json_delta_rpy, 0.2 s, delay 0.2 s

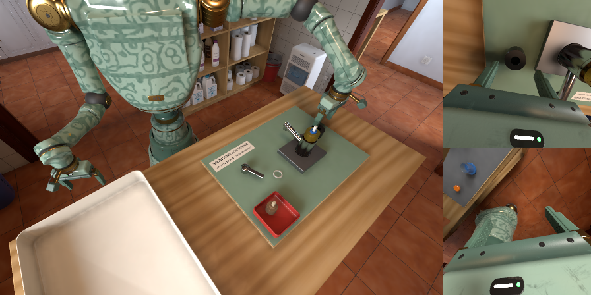R 362 -306 787, 0 0 -100, 0 -100 0, 110. L 300 655 941, -1 -1 -100, 42 -91 1, 76. Base. Camera 828 131 1505, -62 12 -78, 17 99 3

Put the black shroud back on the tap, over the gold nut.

{"left": {"position": {"x": -0.8, "y": 0.3, "z": -2.1}, "rotation": {"roll": 0.4, "pitch": 0.1, "yaw": 0.2}}}
